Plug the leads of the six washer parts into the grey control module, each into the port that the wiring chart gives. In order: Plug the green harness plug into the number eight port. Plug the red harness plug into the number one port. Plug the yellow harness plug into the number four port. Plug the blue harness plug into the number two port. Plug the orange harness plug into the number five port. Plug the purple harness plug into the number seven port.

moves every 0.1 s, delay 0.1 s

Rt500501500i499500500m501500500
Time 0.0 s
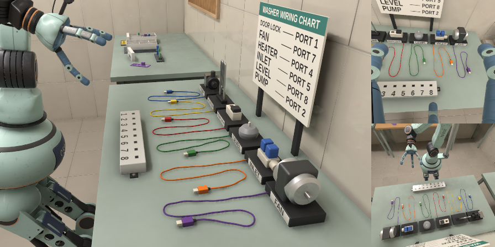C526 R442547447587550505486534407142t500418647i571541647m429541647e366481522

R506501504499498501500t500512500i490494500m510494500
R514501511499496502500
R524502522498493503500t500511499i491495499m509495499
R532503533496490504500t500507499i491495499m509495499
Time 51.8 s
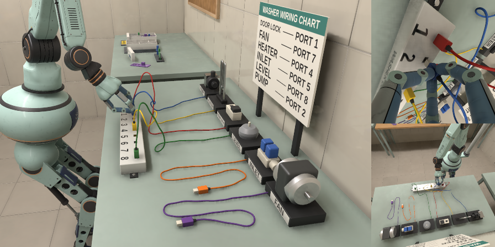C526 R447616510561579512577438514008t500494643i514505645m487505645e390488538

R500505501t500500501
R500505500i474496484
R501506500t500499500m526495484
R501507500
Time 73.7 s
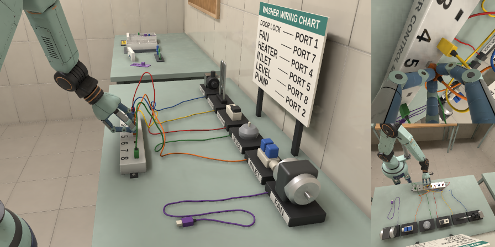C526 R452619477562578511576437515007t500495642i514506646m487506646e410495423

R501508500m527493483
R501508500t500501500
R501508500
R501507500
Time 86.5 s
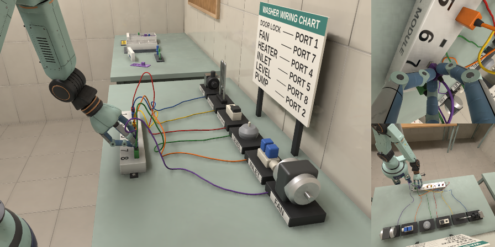C526 R456619455560580511578439515006t500496643i514506647m487506647e413489412

R501508500
R501508500
R501508500t500501500
R502508500
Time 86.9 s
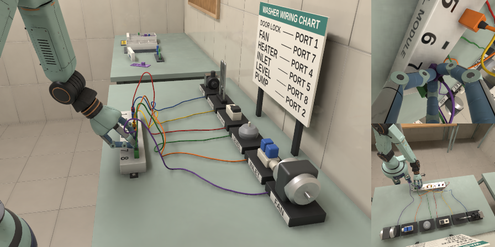C526 R456620455560579511578439515006t500497642i515507647m487506647e414490413

R501500500t500508495i475487485m524487485
hold
hold
R501502500500500500500t500509494i475489484
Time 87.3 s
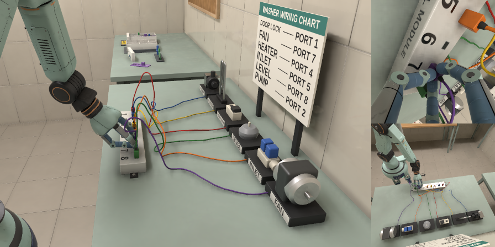C526 R456620455560580511578439515006t500497642i515506647m487506646e413489413

Rm525489484
hold
R502501499
R502499499
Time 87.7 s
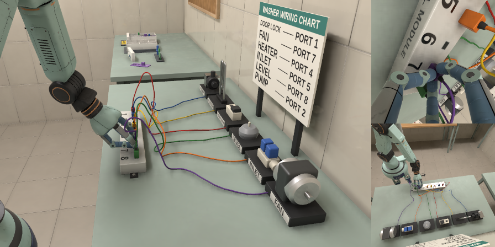C526 R456620455560579511578439515006t500497642i515506646m487506646e413489413

R501498499i475490485
R501498499
hold
hold
R500500500
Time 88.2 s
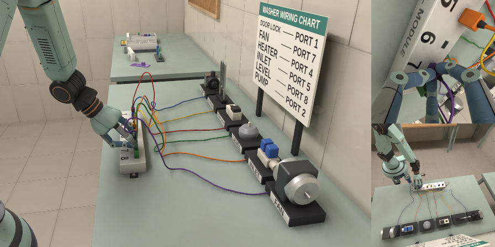C526 R456620455560580511578439516006t500496642i515505646m487505646e413489413

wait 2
Ri474492485m525491485
Rt500507496i482493490m518493490
R501499499500500502500t500502499i494498498m506498498
R501497499499500503500t500499500i501500500m499500500
R500496499499500503500t500497500i503502500m497502500
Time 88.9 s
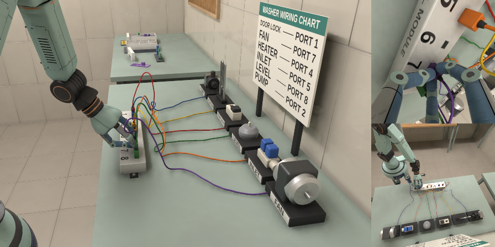C526 R456620455558581511579441516008t500495643i516505647m487505647e413489412

R499494499499500503500t500493500i504503499m496503499
R496489499500500503500t500482502i508508499m491508499
R491484498500500503500t500483503i507509499m493506500
R485479496t500488503i502505500
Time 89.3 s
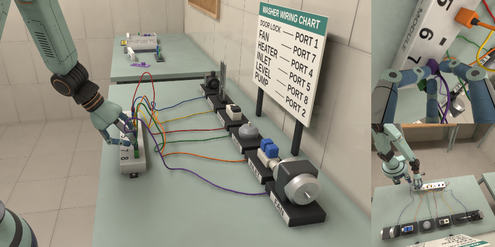C526 R455616455555583510582444516024t500484644i522509646m481509646e412487408

R481476496499500501500
R481474496499500502500m500501500
R482473497499500503500t500499500
R484472497499500504500
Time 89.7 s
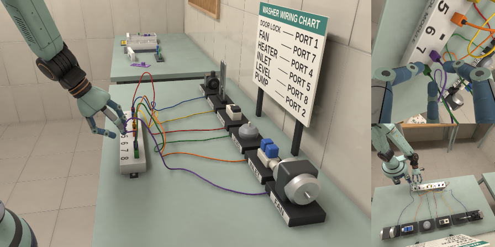C526 R447605453552585510583447517034t500476646i523513646m478512646e407481397

R485471497499500504500i499500500
R487469497499501504500
R488471498499501505500
R490473498499500505500
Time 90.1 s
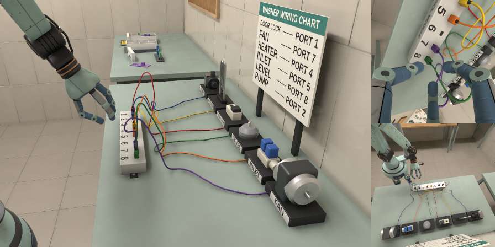C526 R440592452548588509586452517034t500475646i522513646m479512646e402477384

R492478498499500504500
R495483499499500503500
R497489500499500502500
R498495500
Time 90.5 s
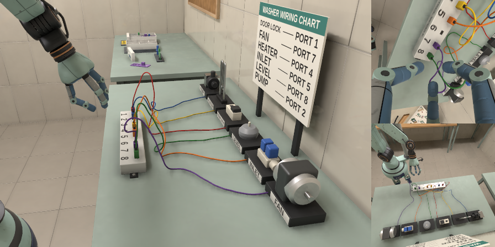C526 R437583451543590508588457518034t500475646i522513646m479512646e400476375

hold
R500500500
hold
hold
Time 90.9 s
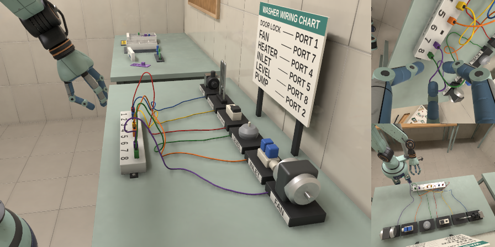C526 R436582451542590508589457518034t500475646i522513646m479512646e400476374

hold
hold
hold
hold
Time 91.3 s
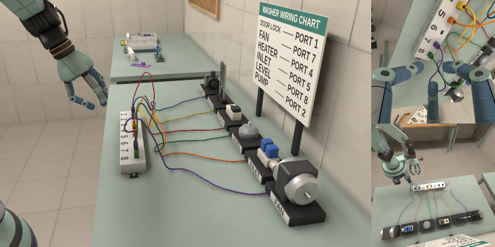C526 R436582451542590508589457518034t500475646i522513646m479512646e400476374

done
